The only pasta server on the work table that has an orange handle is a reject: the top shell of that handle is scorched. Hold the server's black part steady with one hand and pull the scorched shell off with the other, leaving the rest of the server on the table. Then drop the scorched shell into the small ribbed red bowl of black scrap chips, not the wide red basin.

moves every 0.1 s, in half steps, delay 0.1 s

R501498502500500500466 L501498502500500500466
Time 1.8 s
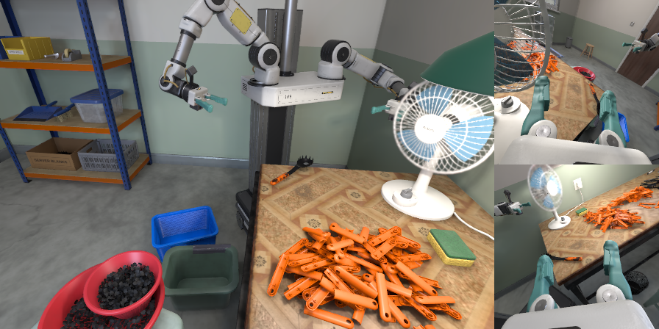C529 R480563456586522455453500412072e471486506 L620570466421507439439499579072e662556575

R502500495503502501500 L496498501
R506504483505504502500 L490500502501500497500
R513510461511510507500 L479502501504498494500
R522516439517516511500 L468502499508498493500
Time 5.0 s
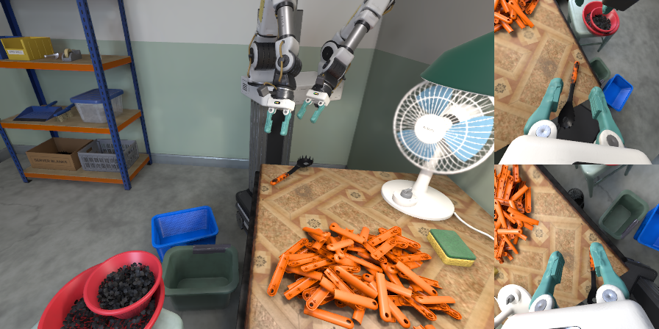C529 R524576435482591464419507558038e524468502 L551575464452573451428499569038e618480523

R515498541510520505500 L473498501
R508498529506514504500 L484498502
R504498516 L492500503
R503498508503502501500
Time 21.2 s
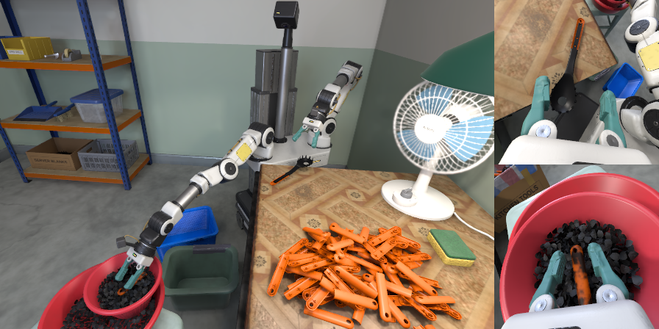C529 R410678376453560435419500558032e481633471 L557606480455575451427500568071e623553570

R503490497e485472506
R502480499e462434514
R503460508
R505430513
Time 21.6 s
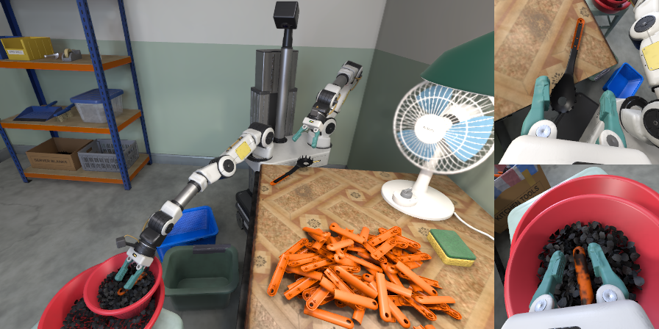C529 R410677375453560435419500558032e477627472 L557606480455575451427500568071e624554570

R511408519500500500540
R520402527
R523408534
R526420535
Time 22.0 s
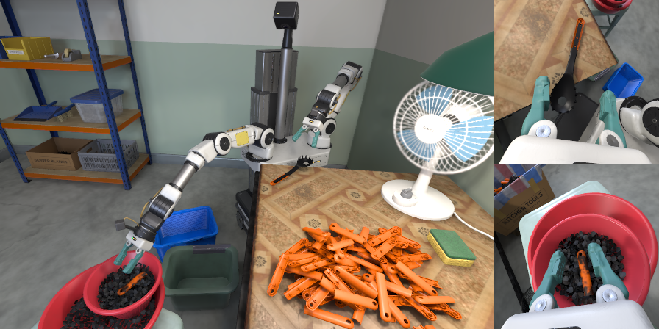C529 R412661379453560435419500558033e474602476 L557606480455575451427500568071e624554570

R524438532
R519460523
R513478512
R508490505
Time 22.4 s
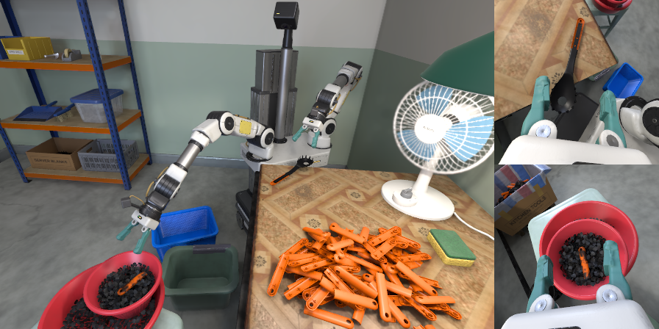C529 R417647386453560435419500559072e478585481 L557606480455575451427500568071e623554570

hold
hold
hold
hold
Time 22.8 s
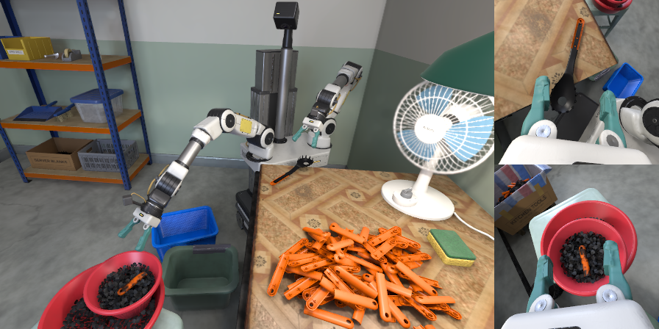C529 R417647386453560435419500558072e478584482 L557606480455575451427500568071e624554570

hold
R501496502
R501494502
hold
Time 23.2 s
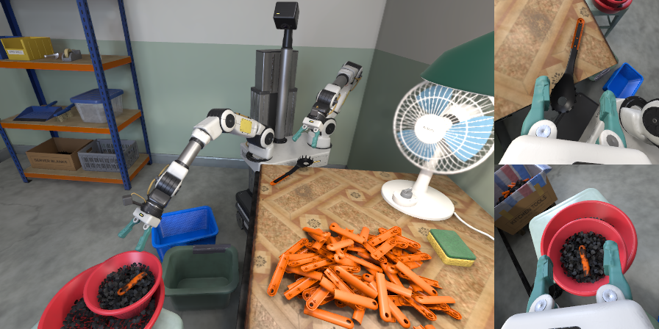C529 R417647386453560435419500558072e478584482 L557606480455575451427500568071e624554570

hold
hold
hold
hold
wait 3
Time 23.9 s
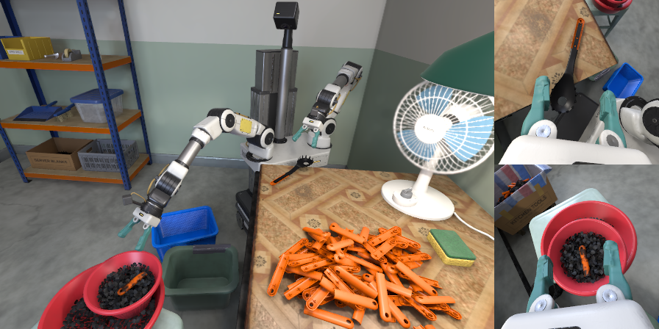C529 R417646386453560435419500558072e478584482 L557606480455575451427500568071e624554570

hold
hold
hold
hold
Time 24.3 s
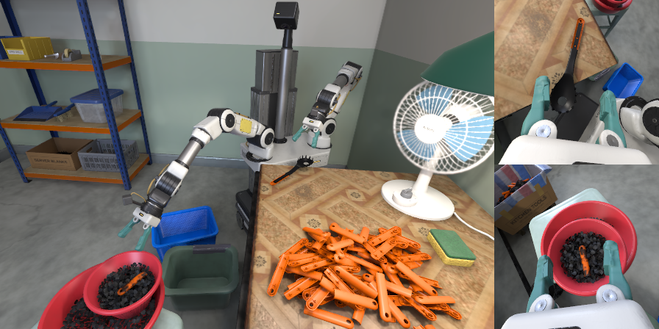C529 R417646386453560435419500558072e478584482 L557606480455575451427500568071e624554570

hold
hold
hold
hold
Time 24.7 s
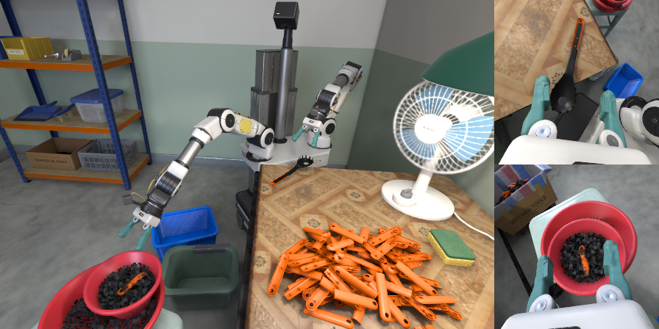C529 R417646386453560435419500558072e478584482 L557606480455575451427500568071e624554570

done
